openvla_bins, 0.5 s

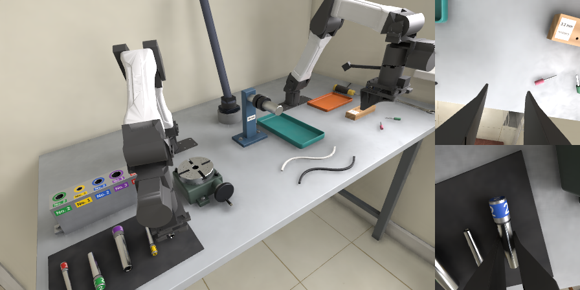R -122 186 612, 8 83 55, 91 -28 30, 16. L 496 -134 833, 11 82 56, 84 -38 38, 50. Camera 498, -9 -83 -54

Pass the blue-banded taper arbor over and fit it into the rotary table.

139 111 99 131 152 125 21 80 119 73 88 159 124 172
